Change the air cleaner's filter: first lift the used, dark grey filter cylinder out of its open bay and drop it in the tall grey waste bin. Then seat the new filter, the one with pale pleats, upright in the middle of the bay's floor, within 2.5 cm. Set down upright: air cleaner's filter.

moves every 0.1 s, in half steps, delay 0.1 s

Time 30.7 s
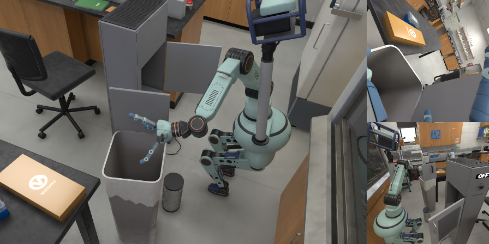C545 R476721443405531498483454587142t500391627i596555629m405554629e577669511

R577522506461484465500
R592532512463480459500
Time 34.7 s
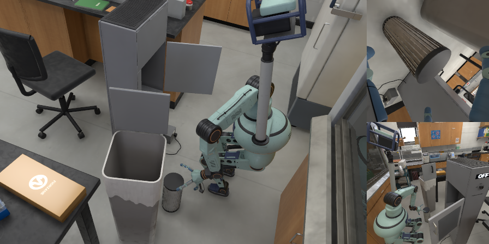C545 R538892501428569510432427509142t500395630i591552633m410552633e559764495

R478562506t500503502i496498503m504497503
R482548505t500509505i487493508m514492508
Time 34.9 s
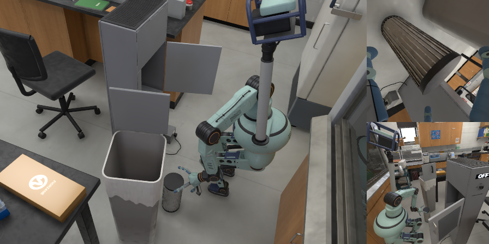C545 R535900502428569511432427510142t500398633i589551633m412551634e559771498

R488534502t500502502i496498503m504497503
R491522501t500499500i502501498m497502498
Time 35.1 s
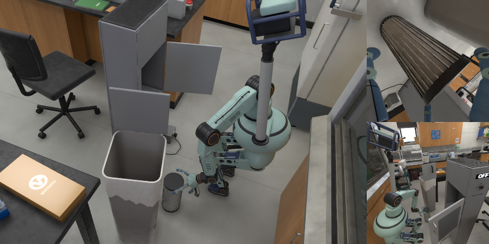C545 R534905502428569511432427510142t500402635i583548638m419547638e560776501

R496510500
hold
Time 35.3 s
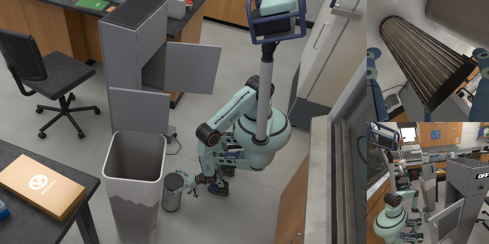C545 R533907502428569511432427510142t500401635i585549636m416549637e560779502

hold
Rt500505504i494497505m506496505
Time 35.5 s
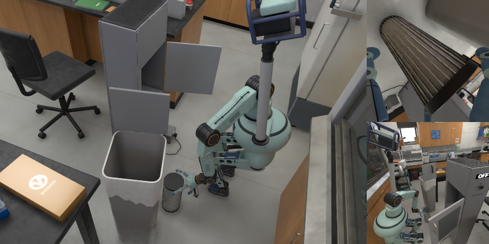C545 R533907502428569511432427510142t500400634i587550634m413550635e560779503

Rt500511509i489494509m510494508
Rt500511509m511493509
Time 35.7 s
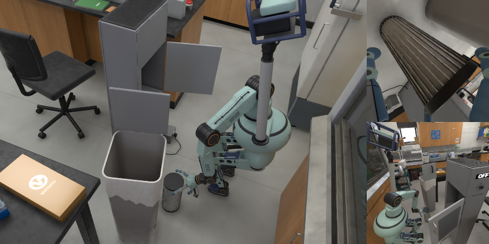C545 R533907502428569510432427510142t500402636i585549637m416548637e560779503

Rt500512508i489494508m511494508
Rt500512505i498499501m511494505
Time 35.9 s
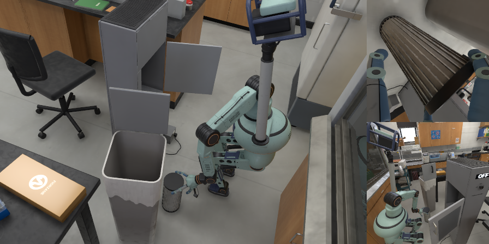C545 R533907502428569510432427510142t500410643i578545642m423544643e560779503

Rt500511503i501501499m512494503
Rt500508501m500501500
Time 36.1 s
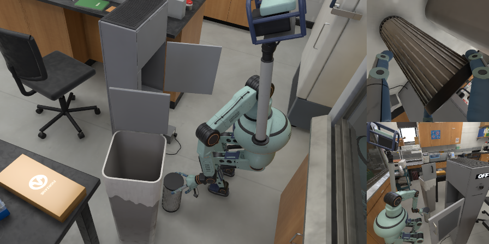C545 R533907502428569510432427510142t500418646i577544643m429541646e560779503

hold
Rt500502500
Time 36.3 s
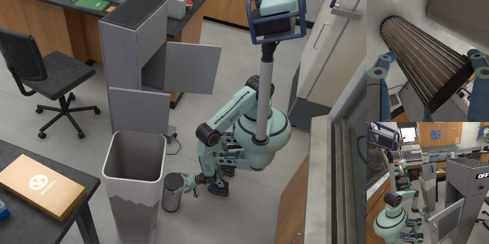C545 R533907502428569511432427510142t500423647i579545642m429541646e560779503

Rt500504500m498501500
Rt500508500
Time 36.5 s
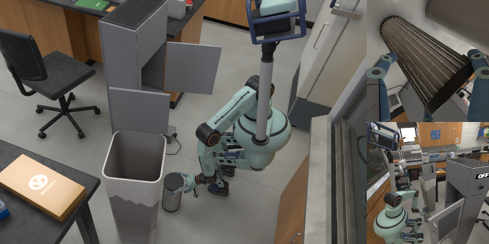C545 R533907502428569510432427510142t500425647i579545642m427543645e560779503

Rt500505500i498499501m502498501
Rt500501502i489494505m512492505
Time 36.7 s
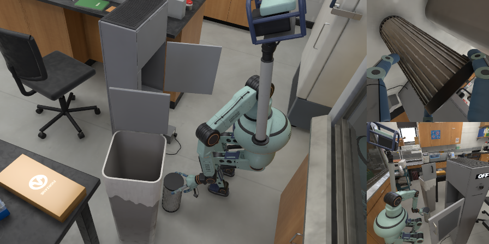C545 R533907502428569510432427510142t500430647i579545642m426543645e560779503

Rt500510503i476487509m526485507
Rt500522503i464479509m538478506
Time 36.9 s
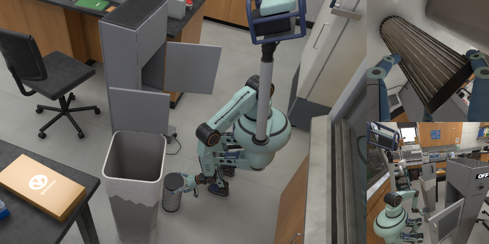C545 R533907502428569510432427510142t500430648i576543643m430539647e560779503

Rt500523501i463480507m540479504
Rt500517501i463483507m540481504
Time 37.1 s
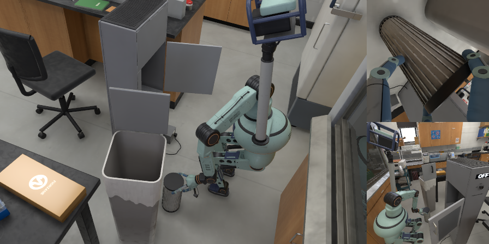C545 R533907502428569510432427510130t500439650i573537645m432535648e560779503

Ri463488505m540482503
Ri463489505m541482503
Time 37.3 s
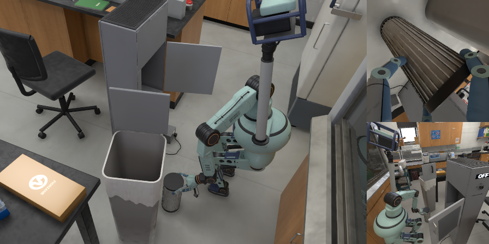C545 R533907502428569510432428510127t500441650i572535646m432535648e560779503

Ri463490505
Ri463491505m541483503
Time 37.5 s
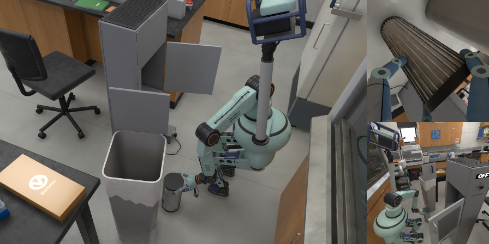C545 R533907502429569510431428510127t500442651i572535646m432535648e560778503

Ri462491505
Ri462492505
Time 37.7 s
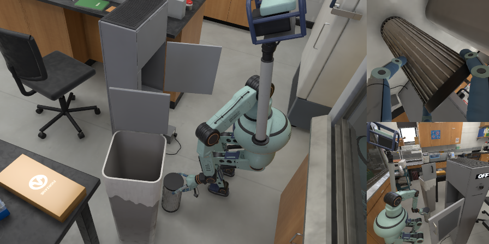C545 R533907502429569510431428510127t500442651i572535646m432535648e560778503

R498500501m542483503
R498488501i462493505
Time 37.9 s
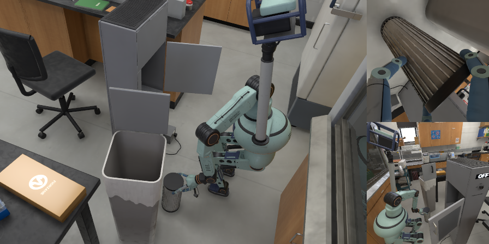C545 R533907502429569510431428510127t500442651i572535646m432534648e560778502

R498468501i462493505
R496436505499506498500t500510500i461493505m544487503
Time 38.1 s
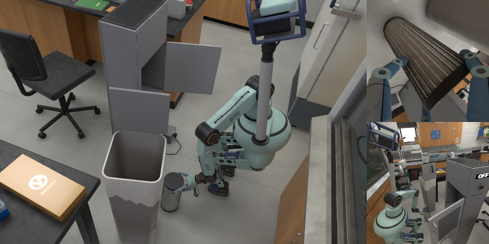C545 R533905502429570510431428510123t500446651i571535646m432530649e559777502

R496408514498512492500t500505500i459492505m544493502
R491390528498518492500t500504500i458491505m543496502
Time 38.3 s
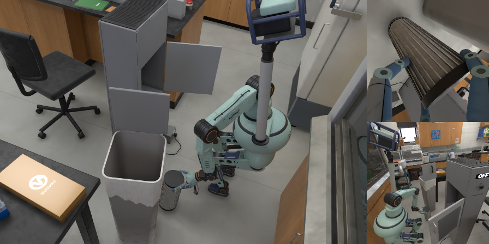C545 R533897503431571512430430512120t500448651i572536646m433527649e557771501

R489384545499522494500t500503500i459492505m543497502
R484382557500524496500m543498502
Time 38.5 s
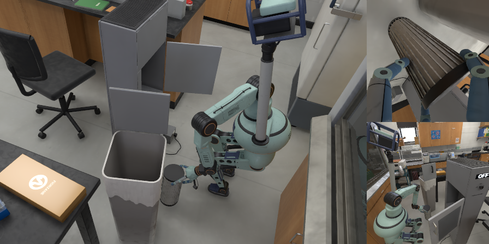C545 R532885507434574516429432518120t500448651i572536646m433528649e552758501

R481386564501524497500t500502500i460493505m543499502
R482390570500524500500t500501500m544499502
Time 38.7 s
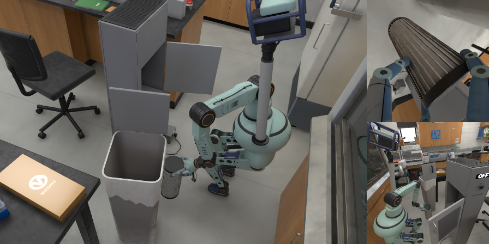C545 R530872514437575521429434524121t500448651i572536646m434528649e548744503

R482392573501524502500i461494505m544499502
R481394575504522502500m544500501
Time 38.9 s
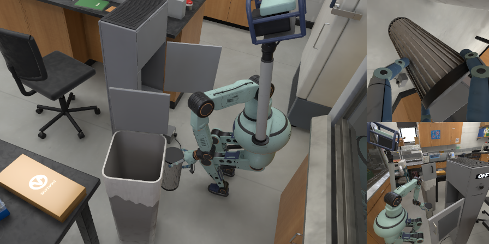C545 R529860522440576526431434531121t500448651i572536646m434529649e545732508

R481396575502522503500t500499500
R484396576501522502500i460495505m545500501
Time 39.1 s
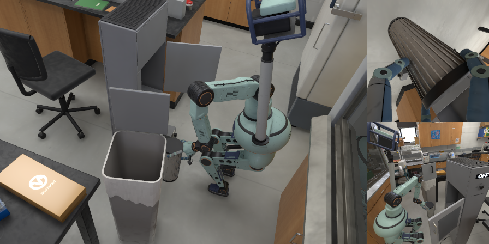C545 R527849530442575531434434536121t500448651i572536646m434530649e543720514

R485396578503520501500m545500501
R485398578503520501500t500499500m545501501
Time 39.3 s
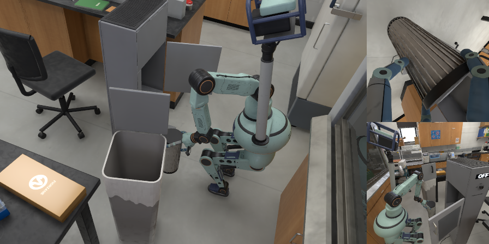C545 R525837539444575535437434541122t500446651i573536645m434530649e543708522

R483398579501520502500
R485400578501516502500t500499500i459495505
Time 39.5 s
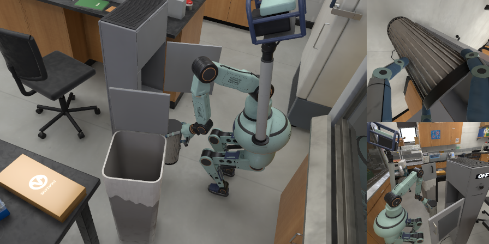C545 R523826547447575539440434545123t500446651i573536645m435531649e545696530

R486400580503514501500t500499500m545501501
R488400580503514501500
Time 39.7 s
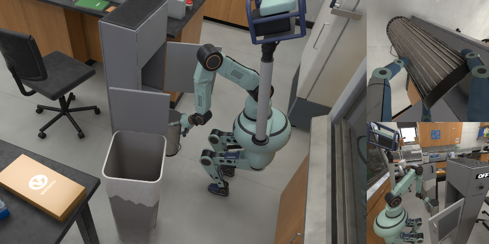C545 R522815556449575542443434548123t500445651i573536645m435531649e550685539

R488400580501512502500t500510499i463485506m536485502
R488398580501510502500
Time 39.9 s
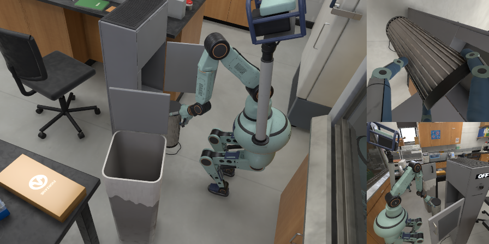C545 R521804565451575545445434551124t500445651i573536645m435532649e557674547

R488398580503508501500t500509500m537486502
R488398580i462489505m539493502
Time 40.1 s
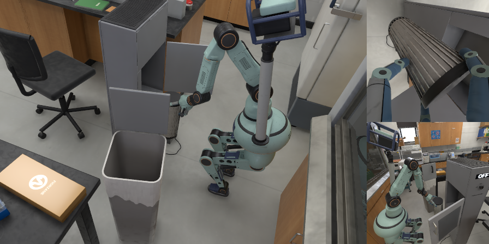C545 R520793574453575546447434553118t500449650i572532646m434525650e567664554

R487400579501500502500m540496502
R482408570501496502500i462491505m540497502
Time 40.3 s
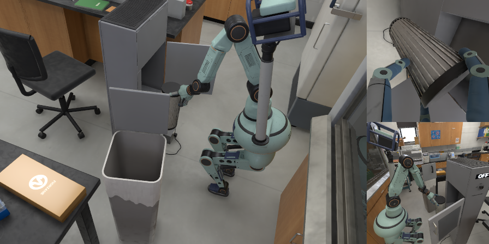C545 R518782583453575546447434553118t500449651i572532646m434525650e578656559

R476416562503494501500
R476434546503492501500m541497502
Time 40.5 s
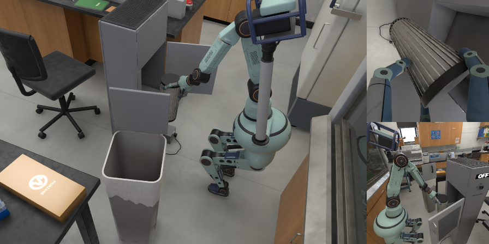C545 R516773591452575545446434552117t500449651i572532646m435525650e588651562

R479456528501492502500t500505500m541497502
R487476514t500504500m542497501
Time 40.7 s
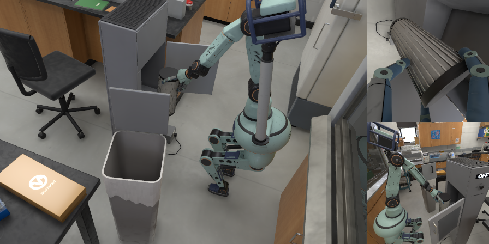C545 R514766595451575544444434550117t500450651i573532646m435526650e594649563

R494490506i461492505m542497501
hold
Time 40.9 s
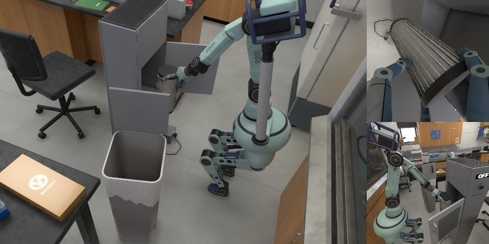C545 R513765596450575543444434550117t500450651i573532646m435526650e596648563

Rt500503500m543498501
hold
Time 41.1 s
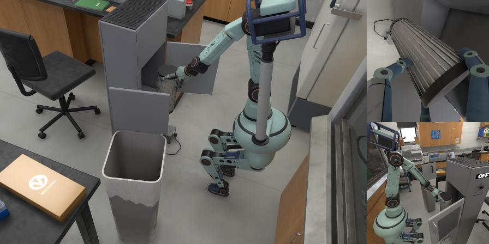C545 R512765596450575543444434550117t500450651i573532646m435526650e596648563

Rt500502500i462493505m542499501
hold
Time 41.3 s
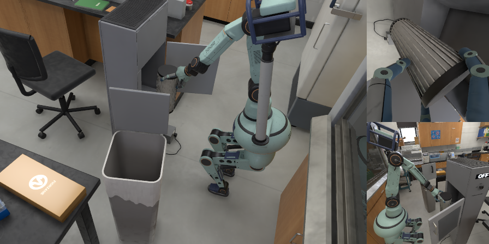C545 R512765596450575543444434550117t500450651i573532646m435527650e596648563

R492496502i462494505m542499501
R482494505500500500500t500501500
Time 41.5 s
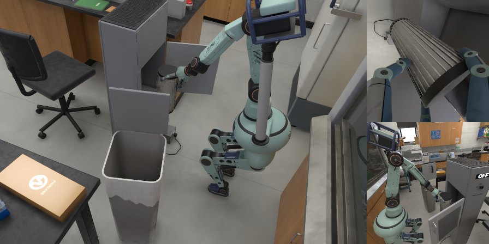C545 R512765596450575543444434550118t500450651i573532646m435527650e596648563

R465492515499500498500i461494505
R450492522498498497500m542499501
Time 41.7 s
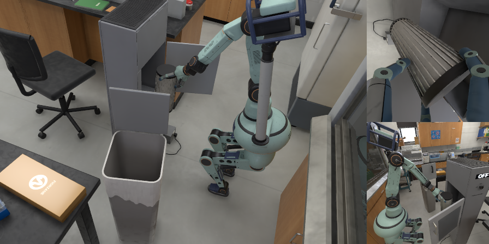C545 R510764597450575543443434550118t500450651i573532646m435527650e595649563

R434494526498498497500m542500501
R424496528t500501500
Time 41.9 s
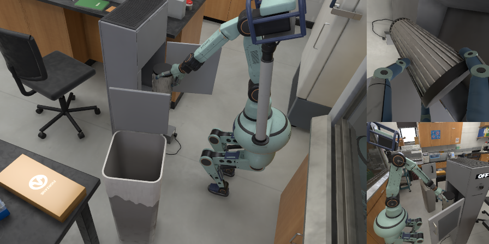C545 R503764600452577542442436550118t500450651i573532646m435527650e591650564

R419498528t499500500i461495505m542500501
R418496531
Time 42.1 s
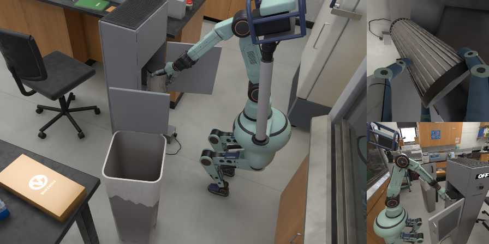C545 R494764603452577541441437550118t500450651i573533646m435528650e586653565

R418496531m542500501
R420496530
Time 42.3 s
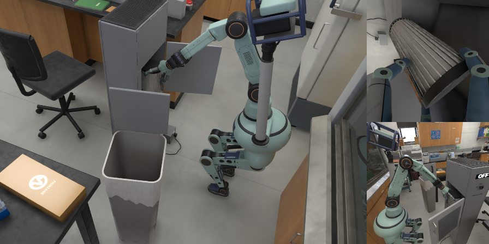C545 R485764607452577541441437551118t500449651i573533646m435528650e580656567

R428500527t500499500i461496505
R440504523m542501501
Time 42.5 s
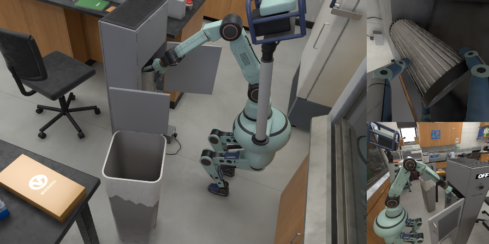C545 R476764610452577542441437551118t500449651i573533645m436528650e574660569

R462510515501500502500i460496505
R482512505
